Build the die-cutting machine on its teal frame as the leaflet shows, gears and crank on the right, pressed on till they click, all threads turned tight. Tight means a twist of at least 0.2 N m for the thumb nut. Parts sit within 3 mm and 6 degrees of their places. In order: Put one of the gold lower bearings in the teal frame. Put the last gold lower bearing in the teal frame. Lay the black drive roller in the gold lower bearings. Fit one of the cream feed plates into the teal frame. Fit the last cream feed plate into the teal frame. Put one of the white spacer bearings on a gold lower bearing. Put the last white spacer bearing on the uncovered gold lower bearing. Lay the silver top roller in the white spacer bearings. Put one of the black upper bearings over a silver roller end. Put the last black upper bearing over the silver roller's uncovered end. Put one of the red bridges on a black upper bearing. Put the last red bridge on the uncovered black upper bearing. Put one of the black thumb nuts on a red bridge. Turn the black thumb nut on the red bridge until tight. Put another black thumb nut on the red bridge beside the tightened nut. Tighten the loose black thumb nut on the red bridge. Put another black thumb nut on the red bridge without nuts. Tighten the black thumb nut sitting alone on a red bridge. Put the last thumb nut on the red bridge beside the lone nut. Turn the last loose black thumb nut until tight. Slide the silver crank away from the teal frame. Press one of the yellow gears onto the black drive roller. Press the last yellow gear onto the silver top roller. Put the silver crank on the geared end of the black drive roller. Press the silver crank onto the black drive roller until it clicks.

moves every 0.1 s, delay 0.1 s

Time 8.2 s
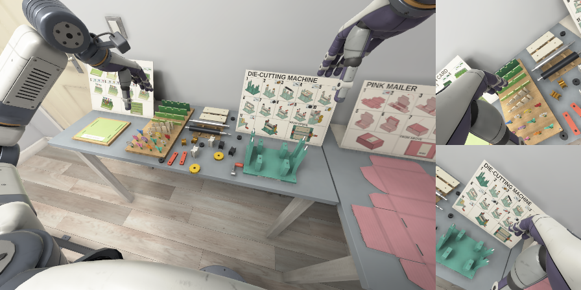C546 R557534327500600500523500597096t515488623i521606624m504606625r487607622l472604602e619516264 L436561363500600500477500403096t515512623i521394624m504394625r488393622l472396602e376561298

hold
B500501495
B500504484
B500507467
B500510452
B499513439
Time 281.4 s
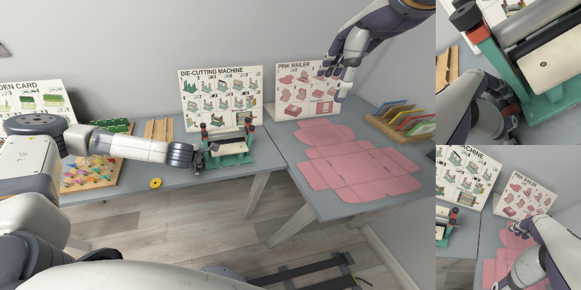C546 R557534327500600500523500597096t515488623i521606624m504606625r487607622l472604602e619516264 L480631349519598503517500402012t516464622i523438624m506438624r490460562l479460556e395562317

L488489501t502476490m500513495r500500497l500500498
L483492501t502475489i499514495l500500498
L482499501r500499497l500499498
L487506501
L493508501
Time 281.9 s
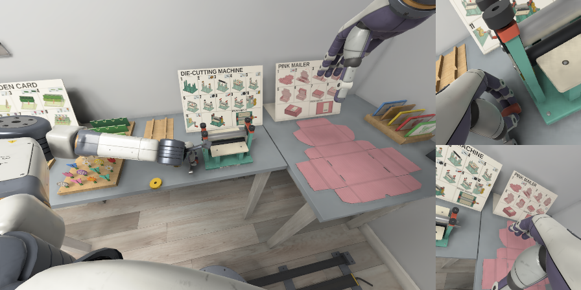C546 R557534327500600500523500597096t515488623i521606624m504606625r487607622l472604602e619516264 L473629350519598503517500402012t516465623i524439624m507438625r490459558l479460552e389561312

L498506500r499499499l500499499
L499502500
hold
Lm498514494r500498499
hold
L497499498
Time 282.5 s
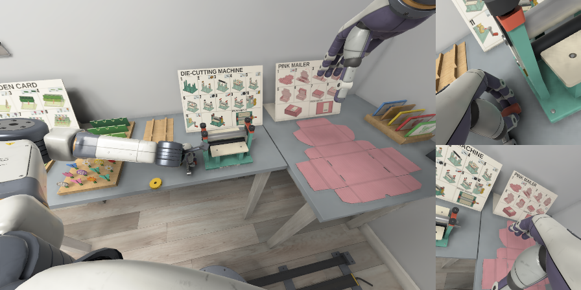C546 R557534327500600500523500597096t515488623i521606624m504606625r487607622l472604602e619516264 L472631350519598503517500402012t516465623i524439624m507438625r490458556l478459551e388561311

L493497495
L490498493
L491501493
L493503495
hold
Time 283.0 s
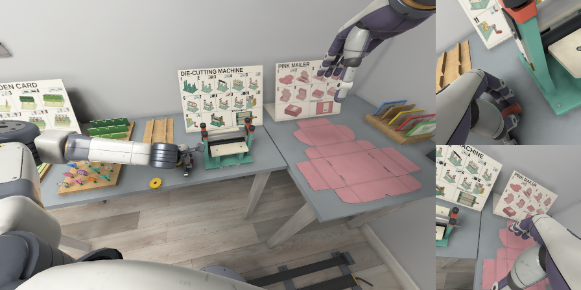C546 R557534327500600500523500597096t515488623i521606624m504606625r487607622l472604602e619516264 L469631347519598504517500402012t516465623i524439624m506439625r490457556l478459551e384561308

hold
hold
Lt501487495i499507498m500507497
L500501500t501500500i500501500m500501500
Lt500502500i500498500m500498500
Lt500503500i500496500m500496500
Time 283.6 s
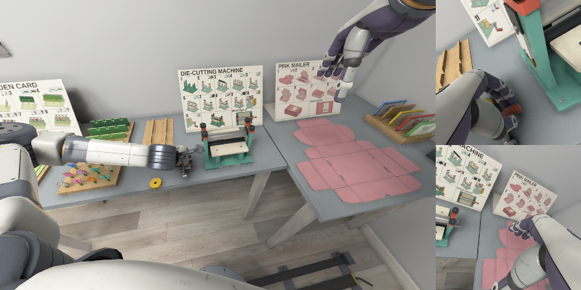C546 R557534327500600500523500597096t515488623i521606624m504606625r487607622l472604602e619516264 L468631347519598503517500402013t516466623i524438625m506438625r490457556l478459551e384561307

Lt499508500i500492500m500492500r500501502l500501502
Lt499509500i500492500m500491500r500500504l501503503
Lt499506501i500496501m500492501r500501504l501501505
Lm501494501l500501503
Lt500501501r500503504l500500502
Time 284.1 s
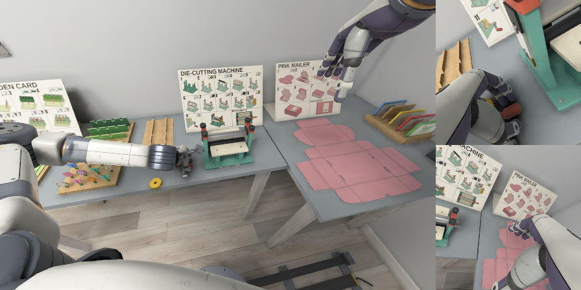C546 R557534327500600500523500597096t515488623i521606624m504606625r487607622l472604602e619516264 L468631347519598503517500402032t515476624i524429625m506429624r490457560l479461554e384561307

L500499500r500502504l500500502
L500494500r500501505
L500484501m500500501r500500502l501500502
L500472500m500503500r500500502e497486498
L500460500m500504500l500500502e496481497
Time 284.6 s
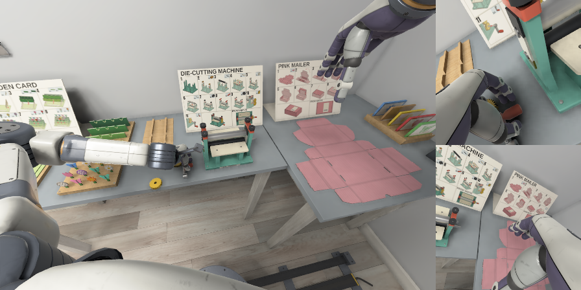C546 R557534327500600500523500597096t515488623i521606624m504606625r487607622l472604602e619516264 L468629347519598503517500402034t515477625i524430626m507426626r490460565l478461558e383560307

L500452500l500500501e495479496
Re500501500 L500449500e495480495
L500449500e497481496
L500449500e499482497
L500450500e498481497
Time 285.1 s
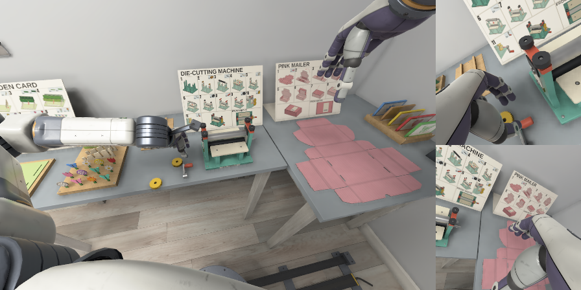C546 R557534327500600500523500597096t515488623i521606624m504606625r487607622l472604602e619516264 L468605347519598504518500402032t515477625i524430626m507430626r490460566l479461559e381551305

L500451500
L500457500
L500469500
L500482500
L500492501
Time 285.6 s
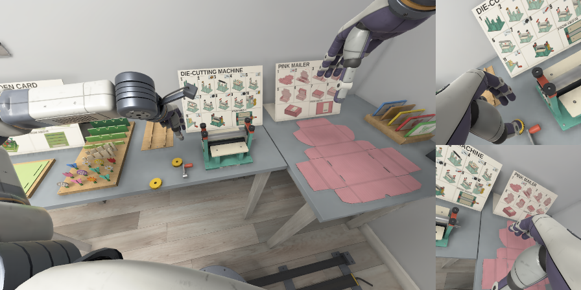C546 R557534327500600500523500597096t515488623i521606624m504606625r487607622l472604602e619516264 L468583347519598503517500402032t515477625i524430626m507430625r490460566l479461559e381543304

hold
hold
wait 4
L500501500
hold
hold
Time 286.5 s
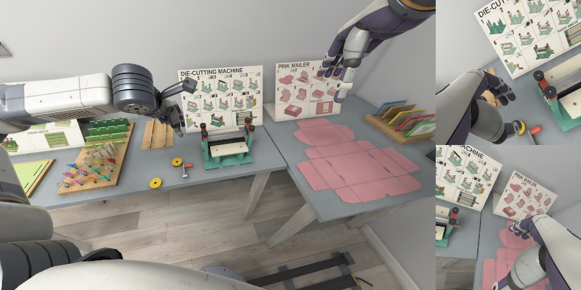C546 R557534327500600500523500597096t515488623i521606624m504606625r487607622l472604602e619516264 L468581347519598503517500402032t515477625i524430626m507430626r490460566l479461559e381542304

hold
B500500504
B500501516
L500500500 B499503534
B498504551
B498505563
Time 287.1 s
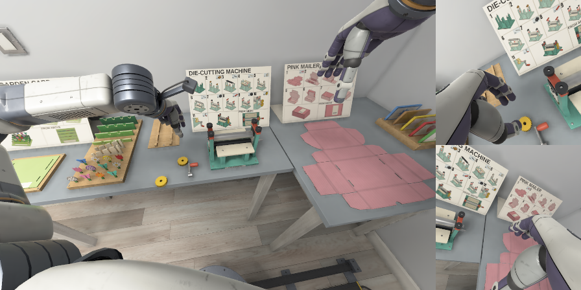C546 R557534327500600500523500597096t515488623i521606624m504606625r487607622l472604602e619516262 L468581347519598503517500402032t515477625i524430626m507430626r490460566l479461559e382542306

B498505568
B498505570
B499505565
B500504555
B500503541
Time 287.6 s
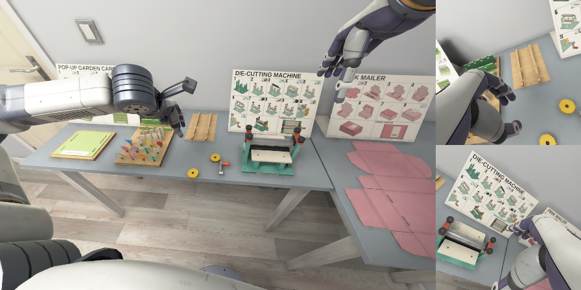C546 R557534327500600500523500597096t515488623i521606624m504606625r487607622l472604602e620516261 L468581347519598503517500402032t515477625i524430626m507430626r490460566l479461559e383542306

B499502523
hold
hold
hold
hold
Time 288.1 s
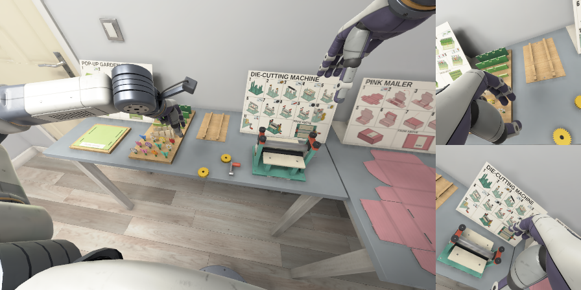C546 R557534327500600500523500597096t515488623i521606624m504606625r487607622l472604602e618516264 L468581347519598503517500402032t515477625i524430626m507430626r490460566l479461559e381542304

hold
hold
hold
hold
hold
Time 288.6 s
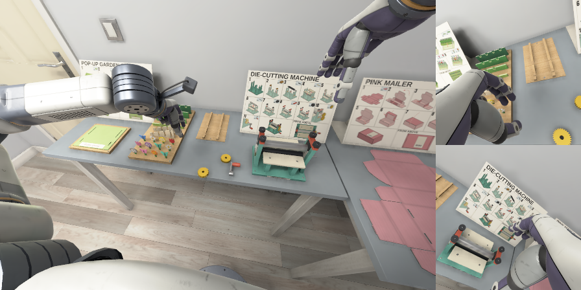C546 R557534327500600500523500597096t515488623i521606624m504606625r487607622l472604602e619516264 L468581347519598503517500402032t515477625i524430626m507430625r490460566l479461559e381542304

L500500500
hold
Rr500499500
Ri501500500m501500500r500480501l501492504
Ri502500500m502500500r501448487l503463506
Ri502500500r502438457l507439486
Rr502461448l506448460
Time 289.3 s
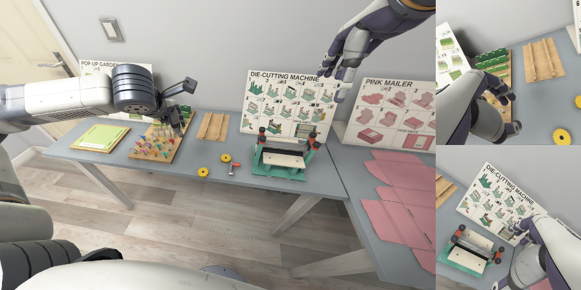C546 R557534327500600500523500597096t515488623i522605624m505606625r488580621l473590608e619516264 L468581347519598503517500402032t515477625i524430626m507430626r490460566l479461559e381542304

Rr502488463l504476456
Rr501499488l500497475
Rr500500498l500500492
Rr500500498l501500498
R499501500500500501500l501500498
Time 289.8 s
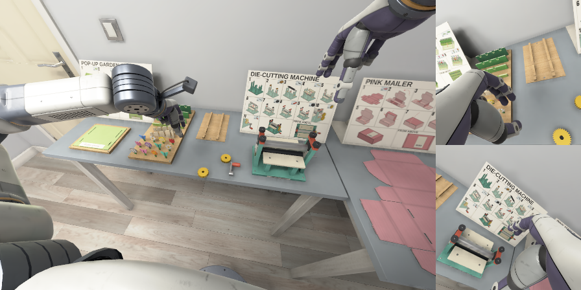C546 R557534327500600500523500597096t515488623i523606624m506606625r490540569l479538563e619516264 L468581347519598503517500402032t515477625i524430626m507430626r490460566l479461559e381542304

R496502499499500503500r500500498
R492504499498501507500r500500498l500500498
R488506499497501511500e501502499
R483508498496502514500e502502498
R479509495494503518500e503504499
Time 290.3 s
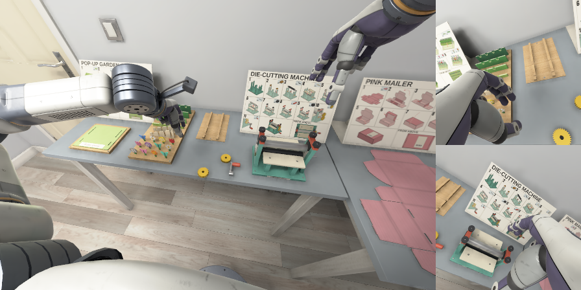C546 R553536327489599497524506597096t515488623i523606624m506606625r490540566l479539560e619517264 L468581347519598503517500402032t515477625i524430626m507430626r490460566l479461559e381542304

R475509494492504522500e504506500
R471507493490506526500e505507499
R468504492487508530500e504507499
R465501490484510533500e505509499
R464496490480512536500e506510498
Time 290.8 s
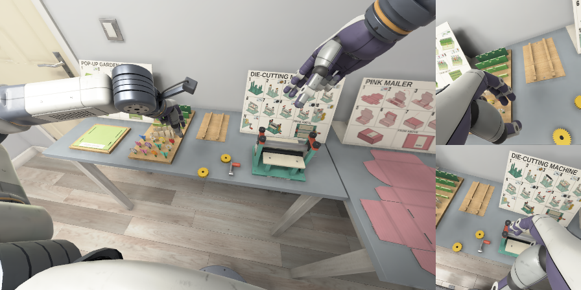C546 R537539323448584484526533591096t515488623i523606624m506606625r490540566l479539560e621519264 L468582347519598503517500402032t515477625i524430626m507430626r490460566l479461559e381542304

R465490490476514538500e506510498
R468483493472517540500e506511498
R471476497468519542500e507512497
R477470502464521543500e507513497
R484464508460521545500e507513496
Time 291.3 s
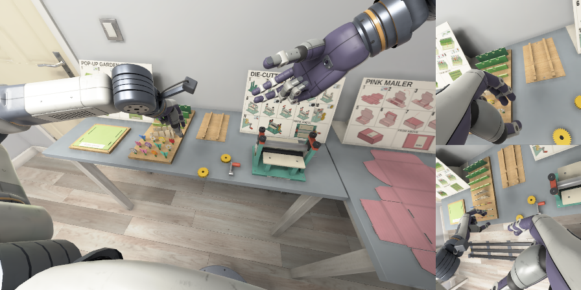C546 R518529319404521482507581558096t515488623i523606624m506606625r490540566l479539560e623524263 L468581347519598503517500402032t515477625i524430626m507430626r490460566l479461559e381542304

R493458515457522547500e508514495
R504454522455522549500e508514494
R515452528455521549500e509515493
R527455533456520549500e509515492
R537463536458520548500e509515491
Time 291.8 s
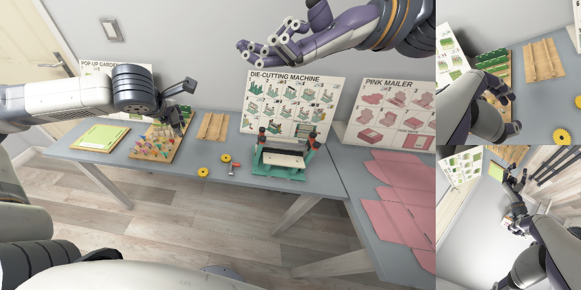C546 R519504331422447533444583498096t515488623i523606624m506606625r490540566l479539560e627530260 L468581347519598503517500402032t515477625i524430626m507430625r490460566l479461559e381542304

R547473538457520549500e509516490
R553487539457519548500
R557502538456519547500
R558518534456519545500
R558532528455519544500e508514488
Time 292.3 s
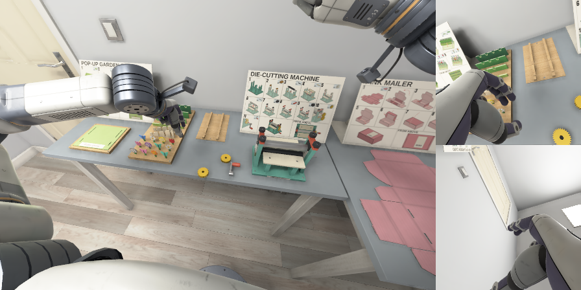C546 R547497353489459590401505491096t515488623i523606624m506606625r490540566l479539560e631537256 L468581347519598503517500402032t515477625i524430626m507430625r490460566l479461559e381542304

R554544520456518543500e506514490
R550553513456519541500e506513490
R545556504459520538500
R541557495461520535500
R538554487464521531500e505510489
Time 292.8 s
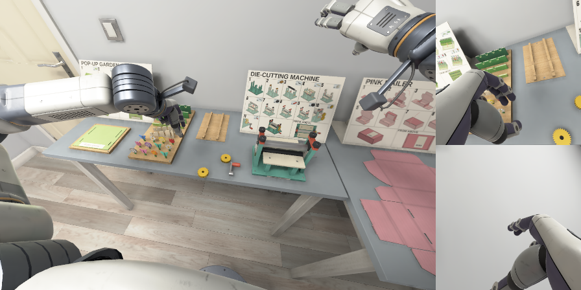C546 R574524360524537590425449541096t515488623i523606624m506606625r490540566l479539560e634543250 L468581347519598503517500402032t515477625i524430626m507430626r490460566l479461559e381542304

R535549481467521528500e504509490
R530545478470521525500e504508490
R526539475473520522500e504506489
R522535472475519519500e503507491
R518530471477517516500e502506493
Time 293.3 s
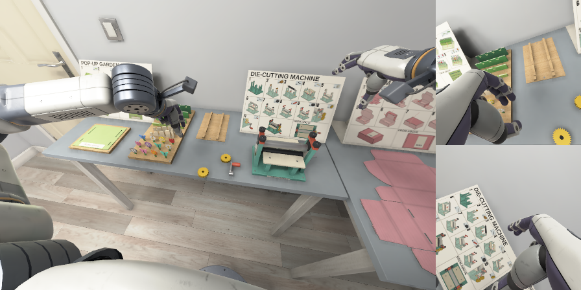C546 R589549347519586548471458586096t515488623i523606624m506606625r490540566l479539560e636547244 L468581347519598503517500402032t515477625i524430626m507430626r490460566l479461559e381542304

R515527471478516514500
R512522473481514512500
R509518476484512509500
R507515478486511507500e501503497
R506512480488509506500e501505497
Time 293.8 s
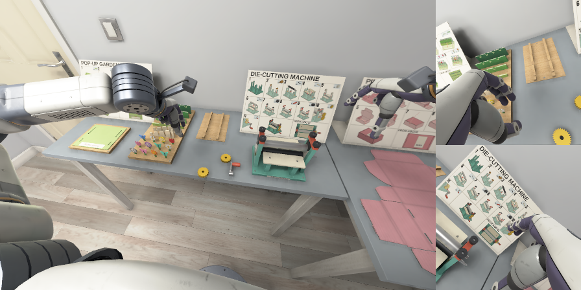C546 R595561332506599513501487599096t515488623i523606624m506606625r490540566l479539560e637549240 L468581347519598503517500402032t515477625i524430626m507430626r490460566l479461559e381542304

R504508485490507505500
R503506489493505503500
R501503494496503502500
R501502497
R501500499499500500500
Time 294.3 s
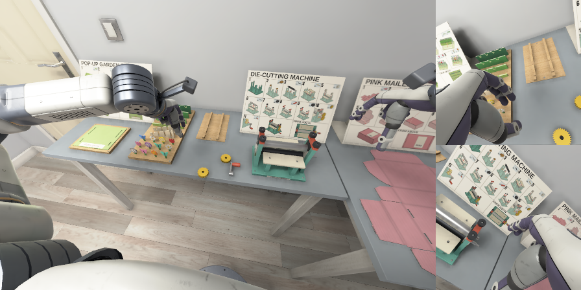C546 R596565326500600500512500599096t515488623i523606624m506606625r490540566l479539560e638550239 L468581347519598503517500402032t515477625i524430626m507430626r490460566l479461559e381542304

hold
hold
hold
R488504504t500509501i500487501m500491500 L494498500501506501500t500499500m500501500
R474509509t500512501i500485501m500488500 L486495501501513502500
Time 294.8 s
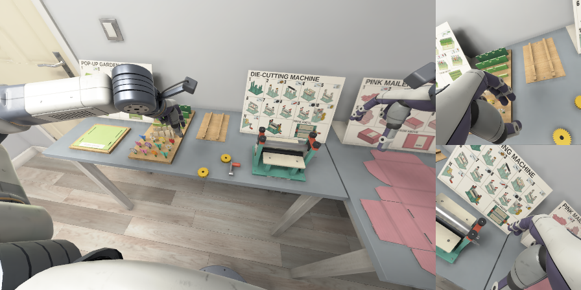C546 R597565325500600500512500599096t515488623i523605625m506606625r490540566l479539560e638550239 L468581347519598503517500401032t515477625i524430626m507430625r490460566l479461559e381542304

R456516515t500514501i501487500m500488500 L476491502501522503500
R444520520t500511500i501496500m500488500 L470489502501528504500
R436523522501500500500t500505500i500496500m500495500 L466487502502532505500
R435523523t500504500m500495500 L466486502503534505500
R435523523t500508500i500495500m500497500l500501499e469504556 L466486502503534505500
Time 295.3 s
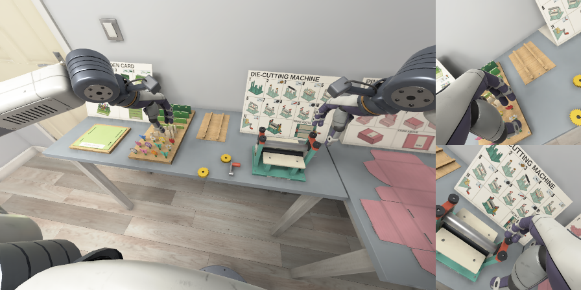C546 R572574334500600501512499599068t515505624i524588625m506589625r490540566l479539560e632552257 L455576347512599499473502404031t515476625i524430626m507431625r490460566l479461559e370547289

R436524523t500501500i500499500m501500500e464503554 L466486501503534505500
R435523522t500499500m501499500 L466487502502534505500
R435523522501500500500 L467487501502533505500
R436523523t500499500m500499500 L473490501502527504500
R436525523 L479492501502521503500
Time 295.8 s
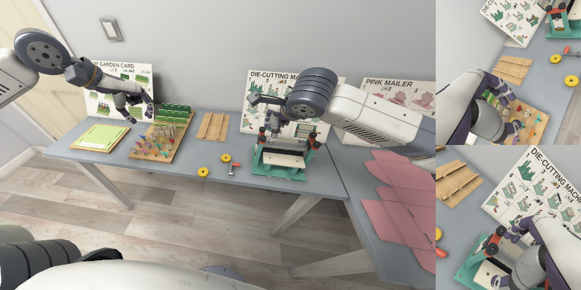C546 R539586346500600501512499599064t515507624i524586625m507586625r490540566l479539559e613555284 L437569348503600499425502434031t515476625i524430626m507431625r490460566l479461559e365549278

R438528521501500500500e448509534 L486495500501514502500
R443534519 L491496500501509502500
R459545515 L496498500500505501500
R475557509
R490556504
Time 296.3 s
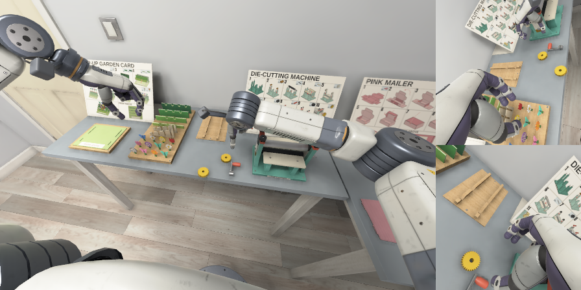C546 R512603355501600501512498599064t515507624i524586625m507586625r490540566l479539559e589561300 L432567348501600500414500450031t515476625i524430626m507431625r490460566l479461559e365549278

R498546501e498522496
R501531500
R501520500
R501509500
R501503500
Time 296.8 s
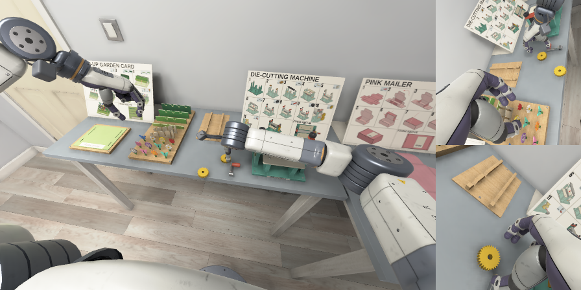C546 R510622356500600502512498599064t515507624i524586625m507586625r490540566l479539559e585573299 L432568348500600500414500450031t515476625i524430626m507431625r490460566l479461559e365549278

hold
hold
R497508500t500505500i500495500m500495500
R493516501
R493521501i500495500m500495500
R495519501t500504500i500495500m500495500
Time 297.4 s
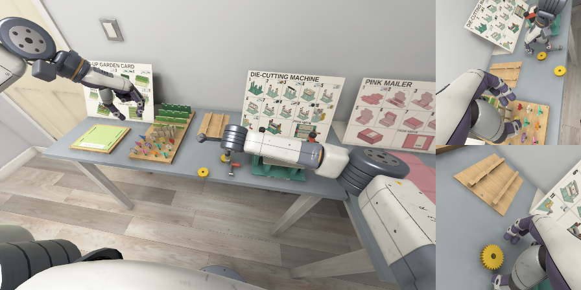C546 R509625356500600502512498599057t515511624i524582625m507583625r490540566l479539559e584575299 L432568348500600500414500450031t515476625i524430626m507431625r490460566l479461559e365549278

R497516500t500504500i500495500m500495500
R498512499t500504500i500495500m500495500
R500506500t500504500i500495500m500495500
Rt500504500i500495500m500495500
Rt500504500i500495500m500495500
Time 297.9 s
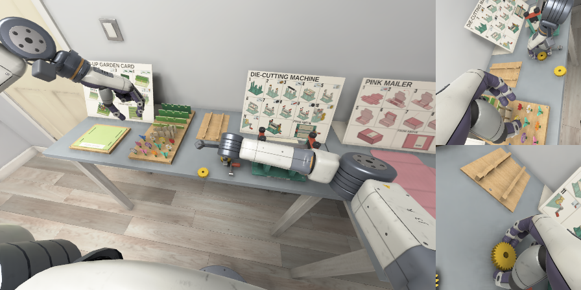C546 R508632356500600502512498599044t515516624i524575625m507575625r490540566l479539559e582579299 L432568348500600500414500450031t515476625i524430626m507431625r490460566l479461559e365549278

Rt500505500i500495500m500495500
Rt500505500i500495500m500495500
Rt500502500i500499500m500499500
Rt501511498i499497499m500496498r500500499l500500499
Rt501519496i499493498m499493497r500500497l500500497
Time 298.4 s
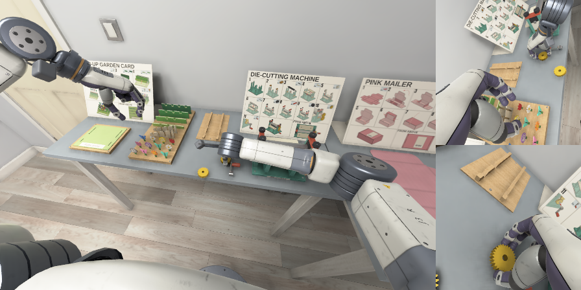C546 R508632356500600502512498599039t515516625i524570626m507570626r490540566l479539559e582579299 L432568348500600500414500450031t515476625i524430626m507431625r490460566l479461559e365550278

Rt502524494i499490497m499490496
R501499500t502523495r500500497l501500497
R501489500t502523495i499488497m500489496r500500497e503491502
R500474501r500500497l501501498e503484504
R500455501r500500497l500500498e503475506
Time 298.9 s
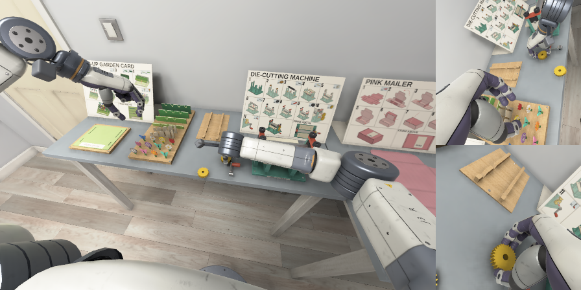C546 R508629356500600502512498599036t515518624i524569625m506569625r490540561l479540555e583577299 L432568348500600500414500450031t515476625i524430626m507431625r490460566l479461559e365549278

R500442500e503471506
R500433500t501523495r500501497l500500498e502467506
R499431500e499464506
R499430500e498461505
R502432499500500501500t502523495r499501499l500501499
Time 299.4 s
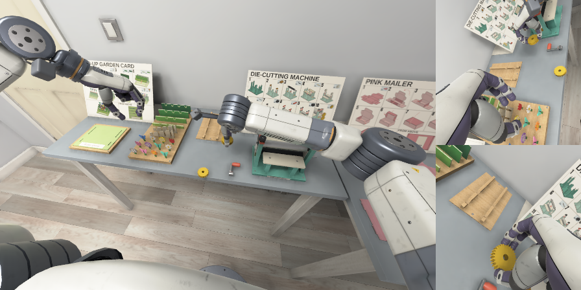C546 R508598356500600502512498599036t514518624i524569625m506569625r491541557l479540552e583563302 L432567348500600500414500450031t515476625i524430626m507431625r490460566l479461559e365549278

R513436498499502505500
R528445497498504512500
R548465496496507521500r500502499l500501499
R563486495495509527500e564524464
R570499494495510530500e566532454
